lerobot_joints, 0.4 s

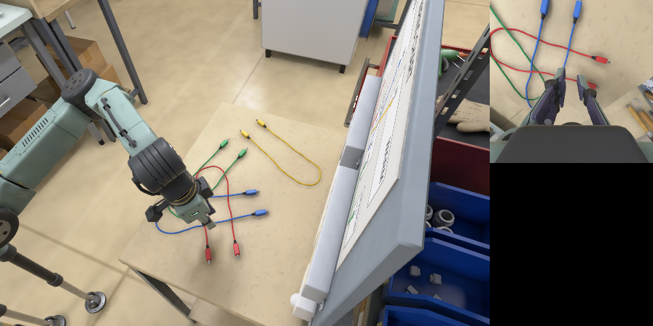R joints -28 105 73 108 -99 -99 -80, 660 -217 82, 20 -1 -98, -5 -100 0, 20. Torso joints 618. Base. Camera 606 -543 716, 26 53 -81, 87 -49 -4
{"j1.pos": -28.0, "j2.pos": 105.5, "j3.pos": 72.7, "j4.pos": 108.3, "j5.pos": -99.0, "j6.pos": -99.0, "j7.pos": -79.6, "grip.pos": 17, "t1.pos": 617.7, "forward.pos": 0.0, "left.pos": 0.0, "turn_left.pos": 0.0}

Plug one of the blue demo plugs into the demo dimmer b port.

{"j1.pos": -28.0, "j2.pos": 105.5, "j3.pos": 72.7, "j4.pos": 108.3, "j5.pos": -99.0, "j6.pos": -99.0, "j7.pos": -79.6, "grip.pos": 17, "t1.pos": 617.7, "forward.pos": 86.1, "left.pos": 66.3, "turn_left.pos": -6.8}
